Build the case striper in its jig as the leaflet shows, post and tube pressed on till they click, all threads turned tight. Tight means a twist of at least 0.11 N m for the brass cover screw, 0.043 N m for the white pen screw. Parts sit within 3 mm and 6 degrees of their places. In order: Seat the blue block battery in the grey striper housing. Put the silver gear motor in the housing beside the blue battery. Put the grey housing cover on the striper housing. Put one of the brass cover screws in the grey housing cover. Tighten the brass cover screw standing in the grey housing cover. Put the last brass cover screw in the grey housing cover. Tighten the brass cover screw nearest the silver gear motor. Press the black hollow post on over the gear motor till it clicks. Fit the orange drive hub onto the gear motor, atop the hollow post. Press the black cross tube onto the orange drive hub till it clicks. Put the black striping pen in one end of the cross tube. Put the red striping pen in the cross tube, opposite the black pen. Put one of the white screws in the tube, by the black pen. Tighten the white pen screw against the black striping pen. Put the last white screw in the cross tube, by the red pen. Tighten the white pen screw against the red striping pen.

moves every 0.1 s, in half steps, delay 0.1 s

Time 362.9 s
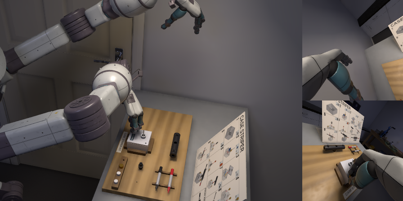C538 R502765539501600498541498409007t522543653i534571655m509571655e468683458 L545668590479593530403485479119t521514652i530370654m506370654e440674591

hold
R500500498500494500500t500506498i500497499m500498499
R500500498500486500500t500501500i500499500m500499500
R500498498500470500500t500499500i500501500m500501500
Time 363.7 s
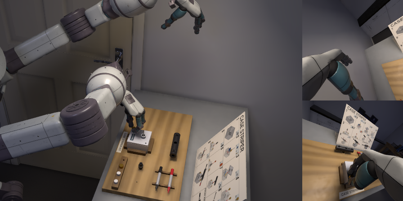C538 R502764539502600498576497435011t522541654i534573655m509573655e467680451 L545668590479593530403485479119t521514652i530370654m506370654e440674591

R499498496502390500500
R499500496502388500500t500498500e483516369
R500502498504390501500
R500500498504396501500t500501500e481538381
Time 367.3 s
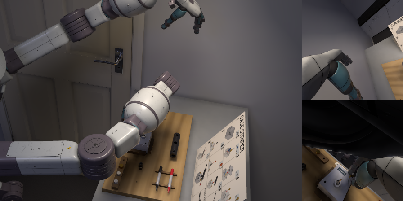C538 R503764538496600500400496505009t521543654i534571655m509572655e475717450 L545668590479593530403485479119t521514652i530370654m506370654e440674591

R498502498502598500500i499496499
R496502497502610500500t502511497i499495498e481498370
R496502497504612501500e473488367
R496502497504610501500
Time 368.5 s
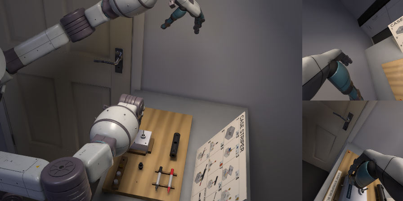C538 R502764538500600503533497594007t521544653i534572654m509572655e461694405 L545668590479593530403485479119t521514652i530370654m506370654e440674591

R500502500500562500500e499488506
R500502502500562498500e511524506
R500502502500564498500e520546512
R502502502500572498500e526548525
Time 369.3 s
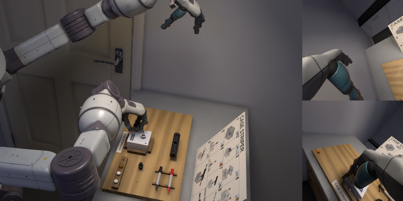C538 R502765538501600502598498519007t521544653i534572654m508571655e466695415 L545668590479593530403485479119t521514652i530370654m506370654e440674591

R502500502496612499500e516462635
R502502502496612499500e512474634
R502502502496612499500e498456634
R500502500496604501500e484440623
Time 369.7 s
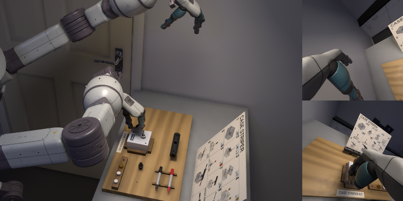C538 R502765539502600500583498444007t521544654i534571654m508571655e469689439 L545668590479593530403485479119t521514652i530370654m506370654e440674591

R500500500496586501500
R500500498496558499500e496492558
R502500498498528500500
R500500498
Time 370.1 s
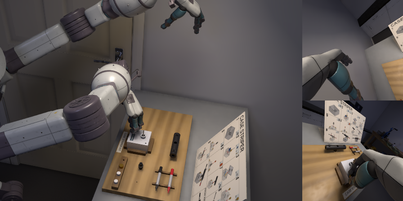C538 R502765539501600498543498410007t521544654i534571654m508571655e467682457 L545668590479593530403485479119t521514652i530370654m506370654e440674591

hold
hold
hold
R500500498500494500500t500506498i499496499m500498499
R500500498500486500500t500501500i500499500m500499500
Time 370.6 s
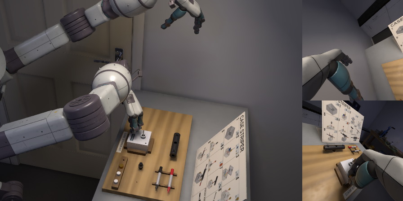C538 R502765539501600498541497409007t521544654i534571654m508571655e467682459 L545668590479593530403485479119t521514652i530370654m506370654e440674591

R500496498500470500500t500499500i500501500m500501500
R500494498500450500500
R500494498500424500500i500501500m500502500e491478435
R500496498500404500500t500500499i500501500
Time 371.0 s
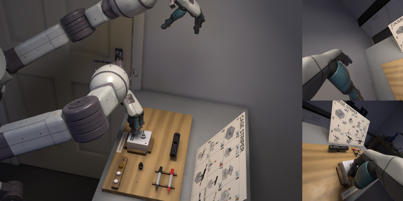C538 R502764539502600498559497419010t521541654i534572655m508572655e467681454 L545668590479593530403485479119t521514652i530370654m506370654e440674591

R499498496500392500500t500497500i500504500m500505500e487490390
R499498496502388500500t500496500
R499498496502388500500t500497500m500503500e483518369
R501500496502390500500t500499500m500501500
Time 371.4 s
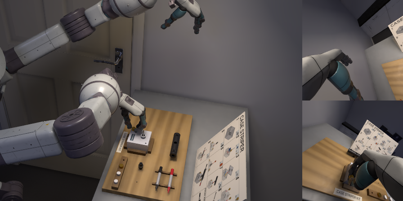C538 R502764538503600499597497477017t521539654i534575654m508576655e465679434 L545668590479593530403485479119t521514652i530370654m506370654e440674591

R500500498502394500500t500501500e483540383
R500500498504400501500e479532401
R500498498504410501500e479518425
R500500498504424501500m501500500
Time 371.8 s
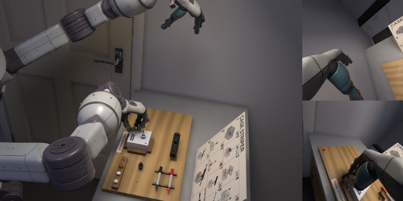C538 R502764538503600501587497549018t521538654i534576655m508577655e461685413 L545668590479593530403485479119t521514652i530370654m506370654e440674591

R502498500504432501500
R502500500502434502500i500501500
R502500500502436502500e512566480
R502500500502436502500e519596483
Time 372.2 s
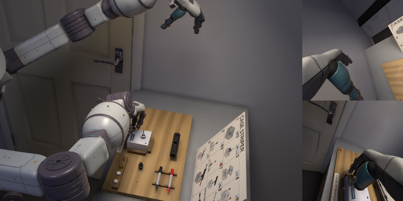C538 R502764538502600502552497585018t521538654i534576655m509577655e460691405 L545668590479593530403485479119t521514652i530370654m506370654e440674591

R502502498502436502500
R502500500502432502500
R502500502502428500500
R502500502502424500500
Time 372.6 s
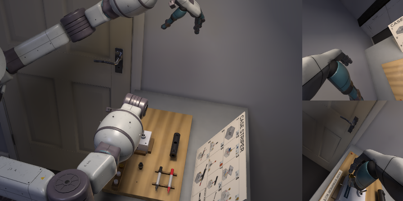C538 R503764537500600503509497600018t521538654i534577655m509577655e464707404 L545668590479593530403485479119t521514652i530370654m506370654e440674591

R502500502500414502500e531554567
R502500502498402502500e534538592
R501500504498392502500
R501500504498390502500e532516628
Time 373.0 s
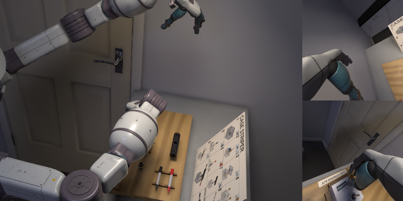C538 R503764537499600504452496587018t521538654i534577655m509577655e470719416 L545668590479593530403485479119t521514652i530370654m506370654e440674591

R501500504498388502500e524490635
R501498504498390500500e517478631
R499498504498406500500
R500498502496428499500e503478582
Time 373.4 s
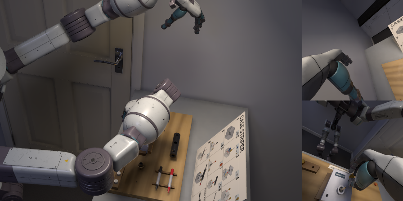C538 R503764538496600503404496528018t521538654i534577655m509577655e475719441 L545668590479593530403485479119t521514652i530370654m506370654e440674591

R500500500496458501500
hold
R500502498498496500500
hold
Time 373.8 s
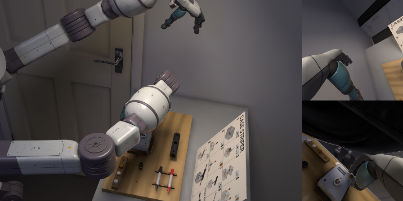C538 R503764538495600501400495495018t521538654i534577655m509577655e475717451 L545668590479593530403485479119t521514652i530370654m506370654e440674591

hold
Rt500503500i500499500m500498500
R500502502t500506500i500496500m500495500
R500504500t500507499i500495500m500494499
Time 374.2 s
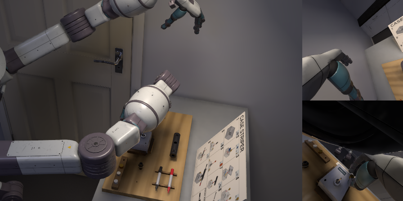C538 R503764538496600500400496494017t522539654i534577655m509576655e475717451 L545668590479593530403485479119t521514652i530370654m506370654e440674591

R500504500t500507499i500495500m500494499
Rt500501500i500495500m500499500
R500504500500504500500i500495500
R500504500500522500500t500504499i499499500m499497499e500494480
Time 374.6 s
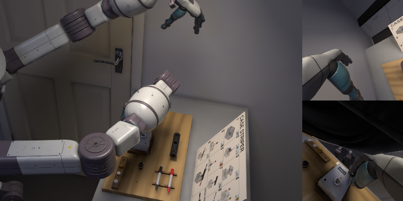C538 R503764538496600500400496494009t521542654i534572655m510573655e475717452 L545668590479593530403485479119t521514652i530370654m506370654e440674591

R500504498500546500500t500509497i499499499m499496498
R500504498500576500500t501512496i499498498m499494497e495502418
R498504498502598500500i499496498
R496502497502610500500m500495498e481496370
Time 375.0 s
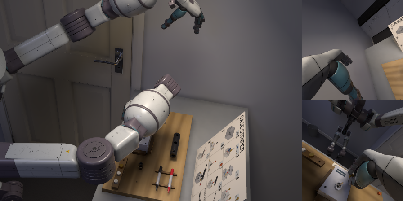C538 R503765538497600500403497524007t520544653i534571655m509572654e475716443 L545668590479593530403485479119t521514652i530370654m506370654e440674591

R496502497504612501500
R496502499504608501500e467476378
R498502498504604501500
R498502500504594501500e465452414
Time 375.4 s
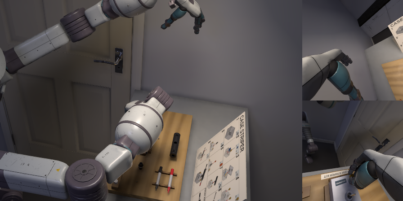C538 R503765538498600502447498585007t520544653i534571654m509572654e471714419 L545668590479593530403485479119t521514652i530370654m506370654e440674591

R498502500504582499500
R498502500504576499500e468432454
R498502500504570499500
R498502500502564498500e474420489
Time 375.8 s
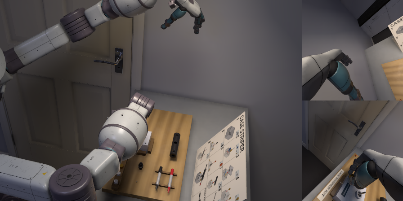C538 R503765538499600503505497600007t520544653i534571654m509572654e464702406 L545668590479593530403485479119t521514652i530370654m506370654e440674591

R498502500500562498500
R498502500500560500500e484444507
R500502500500562500500e497486504
R500502500500562498500e511528504
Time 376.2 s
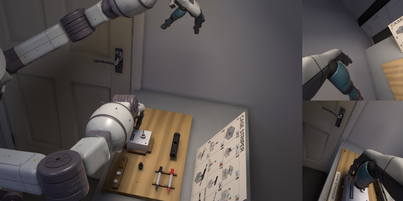C538 R502765538500600503548497588007t520544653i534571654m509572655e460688405 L545668590479593530403485479119t521514652i530370654m506370654e440674591

R502502502500564498500e521548510
R502502502500572498500t503510498e523532531
R502500502498584498500
R500500502498592498500e522476581
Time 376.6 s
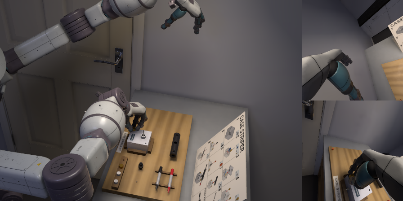C538 R502765538501600503582497557007t521544653i534571654m509572654e463694408 L545668590479593530403485479119t521514652i530370654m506370654e440674591

R502500502498602500500e522464606
R502500502496608499500
R502500502496612499500e521478632
R502500502496612499500
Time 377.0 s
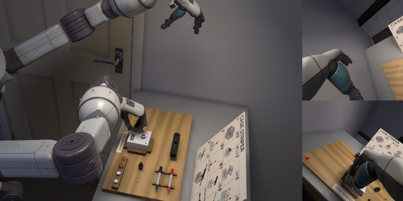C538 R502765538502600502600498491007t522544654i534572655m509571654e467689426 L545668590479593530403485479119t521514652i530370654m506370654e440674591

R502502502496612499500e505476631
R502502500496606501500e498476622
R500500500494586501500e493476596
R500500498496562501500e490476567
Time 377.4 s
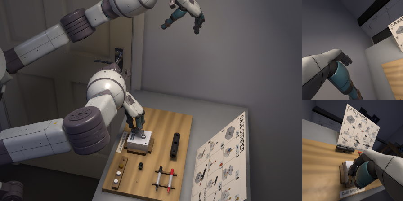C538 R502765539502600500565499424007t522544654i534571654m509571654e469685450 L545668590479593530403485479119t521514652i530370654m506370654e440674591

R500500498496532499500
hold
hold
hold
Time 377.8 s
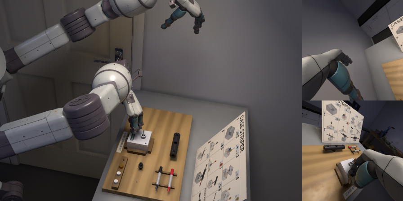C538 R502765539501600498541497409007t522544654i534571654m509571654e467682459 L545668590479593530403485479119t521514652i530370654m506370654e440674591

R500500498500494500500t500507498i499496499m500498499
R500500498500486500500t500502500i500499500m500499500
R500498498500470500500t500499500i500501500m500501500e495486481
R500494498500450500500
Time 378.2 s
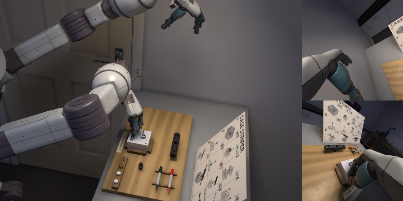C538 R502765539502600498545497411008t522543654i534572655m509571654e467682458 L545668590479593530403485479119t521514652i530370654m506370654e440674591

R500494498500424500500t500499500i500501500m500502500
R501496496500402502500i500502500e490484407
R501498496500392502500t500497500i500504500m500504500
R499498496502390500500t500496499m500505500e486504376
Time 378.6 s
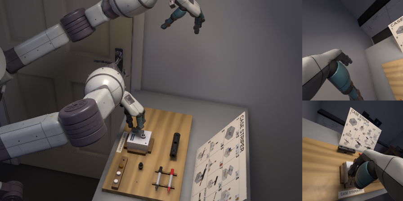C538 R502764539502600498582497442012t522541654i534573655m509573654e466678446 L545668590479593530403485479119t521514652i530370654m506370654e440674591

R499500496502388500500m500503500
R499500496502388500500e483532369
R501500496504394501500t499500500
R500500498504400501500t500501500e481532405
